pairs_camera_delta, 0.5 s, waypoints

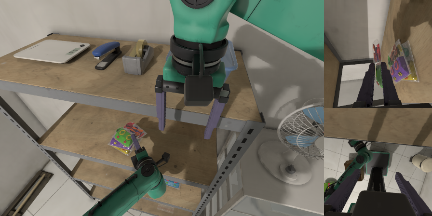R 45 40 303, 0 72 69, 97 16 -17, 80. L -123 134 661, -44 -49 76, 13 80 59, 13. Camera 656, 0 -72 -69

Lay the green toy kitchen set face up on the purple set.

R: position x=+0 y=+0 z=+0 rotation rx=+0.0 ry=-0.1 rz=+0.0 | L: position x=-23 y=-20 z=+30 rotation rx=-0.6 ry=-13.6 rz=-14.7 grip=-4
